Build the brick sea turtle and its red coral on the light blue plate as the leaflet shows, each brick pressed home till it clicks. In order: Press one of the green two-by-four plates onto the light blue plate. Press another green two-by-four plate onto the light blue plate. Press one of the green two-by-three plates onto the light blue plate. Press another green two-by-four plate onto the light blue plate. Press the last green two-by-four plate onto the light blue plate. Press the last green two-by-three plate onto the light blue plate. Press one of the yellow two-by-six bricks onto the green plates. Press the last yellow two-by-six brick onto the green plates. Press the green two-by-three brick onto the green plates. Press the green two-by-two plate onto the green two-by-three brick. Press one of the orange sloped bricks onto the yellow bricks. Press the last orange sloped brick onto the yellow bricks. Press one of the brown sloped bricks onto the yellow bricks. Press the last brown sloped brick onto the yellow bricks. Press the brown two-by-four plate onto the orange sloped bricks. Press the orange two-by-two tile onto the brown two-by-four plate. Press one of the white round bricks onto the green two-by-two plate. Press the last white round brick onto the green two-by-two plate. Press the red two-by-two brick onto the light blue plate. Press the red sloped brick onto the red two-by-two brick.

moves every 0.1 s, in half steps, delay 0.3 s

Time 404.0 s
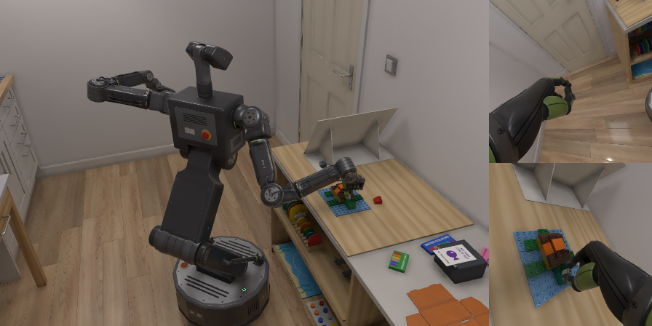C532 R596758598500600501558499581003t515534624i516559626m507545563r489543556l478541551e516737572 L394721759501600502419502441000t533422594i529390621m505459564r491462559l478463554e330663685

R499508502499498497500
R500510500499500497500
R500506500
R501502503
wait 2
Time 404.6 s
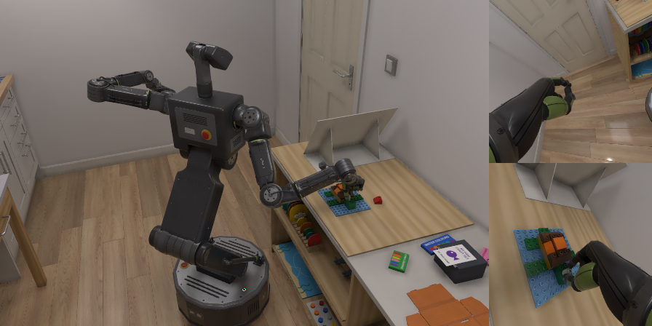C532 R596760597501600500558499581003t515534624i516559626m507545563r489543556l478541551e515737572 L394721759501600502419502441000t533422594i529390621m505459564r491462559l478463554e330663685

hold
hold
R502504501t503520493i504480492
R502508501t503523491i504477490
R499510502
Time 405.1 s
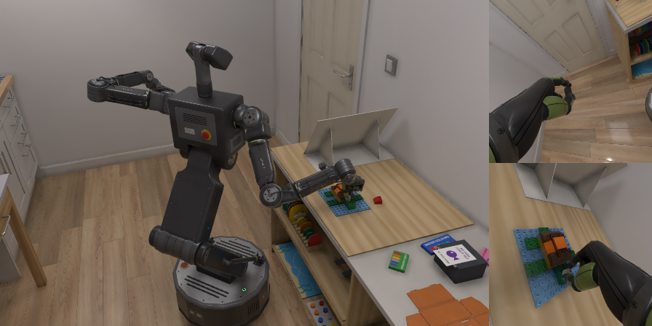C532 R596760598501600500558499581003t515534624i516559626m507545563r489543556l478541551e515738572 L394721759501600502419502441000t533422594i529390621m505459564r491462559l478463554e330663685

R499510502t504523491
R502508501t507522492i499477490
R502506501
R500508500t511522492
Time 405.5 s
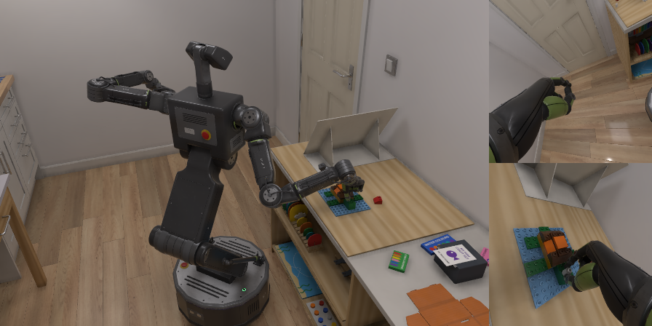C532 R596761598501600500558499581000t511536623i522558625m507545563r489543556l478541551e515738572 L394721759501600502419502441000t533422594i529390621m505459564r491462559l478463554e330663685

R500510500i504478491
hold
R500510500
R499512502
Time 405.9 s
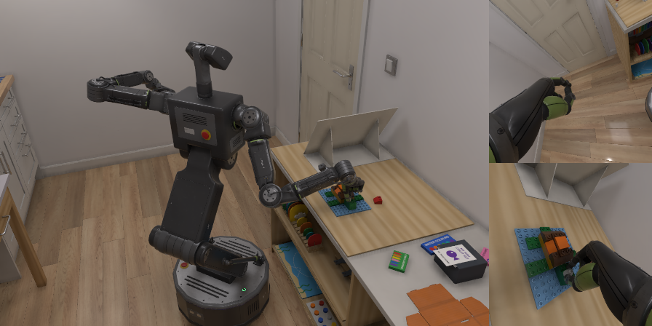C532 R596761598502600500558499582002t512535624i516558625m507545563r489543556l478541551e515738573 L394721759501600502419502441000t533422594i529390621m505459564r491462559l478463554e330663685

Rt508523491i499477489
hold
Rt509523491
hold
R499508502t505512496i499488495
R499502502t499500500i501500500
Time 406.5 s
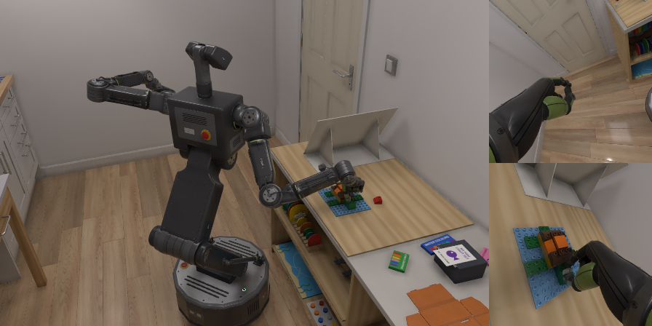C532 R596761597502600500558499581002t514535624i520558625m507545563r489543556l478541551e515738573 L394721759501600502419502441000t533422594i529390621m505459564r491462559l478463554e330663685

R499498502t500498500i501502500
Rt500496500i501504500
R500474506t501493500i499507500m500499503r500499502l500499502
R502432513t501494500i497507500m500499506r500498505l501497503
R507410541500504500500t501497500i496504500r500499504l501498505
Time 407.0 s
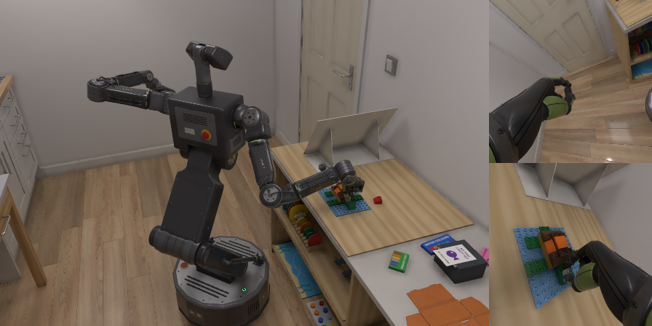C532 R596761598501600500558499581006t513532624i521560626m507545563r489543556l478541551e515738572 L394721759501600502419502441000t533422594i529390621m505459564r491462559l478463554e330663685

R512422580500508500500m499500506r501497504l501499503
R516450613500510500500i498500500m499500505r501498504l500500502
R517478629500510500500m500499505l500500502
R514502613501510498500i499500500r500500502
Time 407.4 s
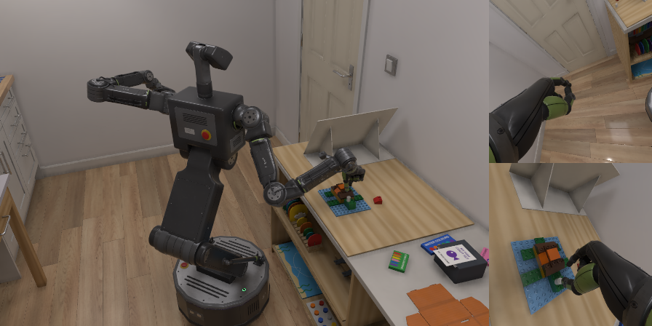C532 R597746606501600500560499580014t515527624i517567626m507544569r490541561l479539555e522734571 L394720759501600502419502441000t533422594i529390621m505459564r491462559l478463554e330663685

R509516584r500500502l501500502
R506518551502504501500i499499500
R503510522r500501502l500500502
hold
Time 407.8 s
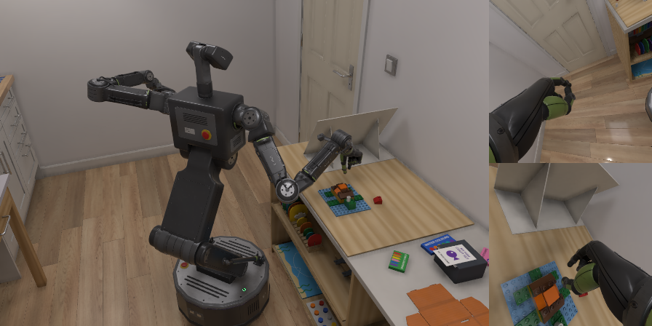C532 R600745629502600499565499576013t515527624i516567626m507543574r490540564l478539557e531735576 L394721759501600502419502441000t533422594i529390621m505459564r491462559l478463554e330663685

Rl500500501
hold
B503503501
B511512502
B522523503
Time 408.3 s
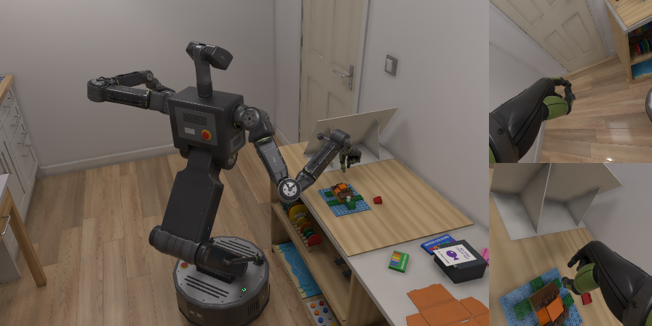C532 R600746632501600500566499575013t515527624i515566626m507543574r491540566l479539559e532735577 L394720759501600502419502441000t533422594i529390621m505459564r491462559l478463554e330663685

B531532504
B534535505
B530532505
B520522503
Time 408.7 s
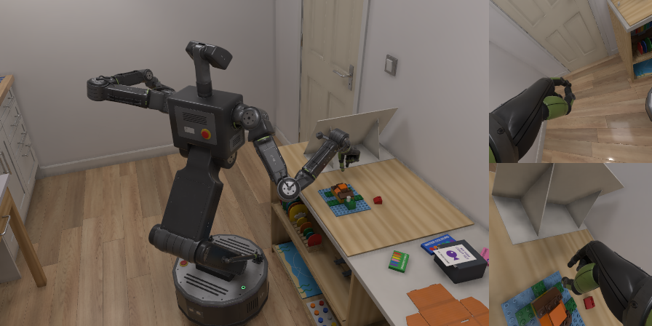C532 R598747640501600501566499575013t515527624i515566626m507543574r491540566l479539559e529735589 L391720766500600503420502441000t533422594i529390621m505459564r491462559l478463554e327664696

B509509501
R505504485
hold
hold
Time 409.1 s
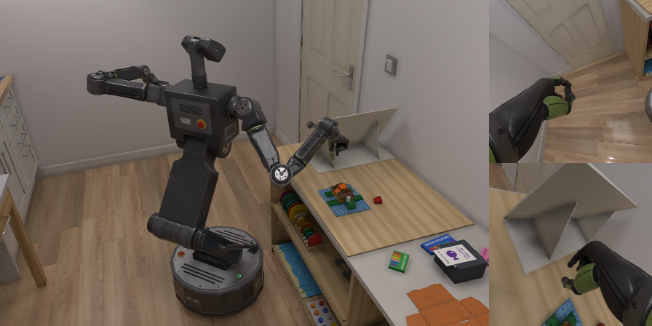C532 R593746661501600499565500576013t515527624i515566626m507543574r491540566l479539559e525735603 L384722784501600501420501440000t533422594i529390621m505459564r491462559l478463554e322663707

hold
hold
hold
hold
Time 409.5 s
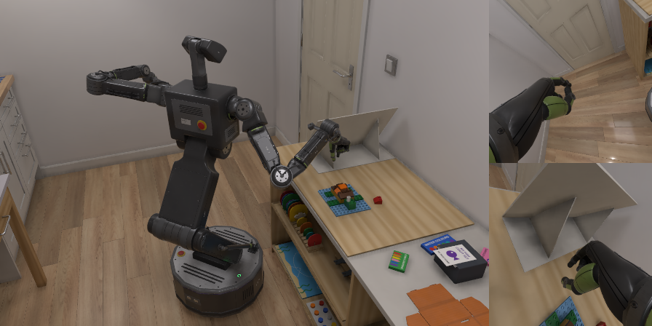C532 R594747657501600501565499576013t515527624i515566626m507543574r491540566l479539559e526735602 L385720780500600502420502440000t533422594i529390621m505459564r491462559l478463554e323663706

hold
hold
R485462506504500501500t500498500i500502500
R471422509511500504500
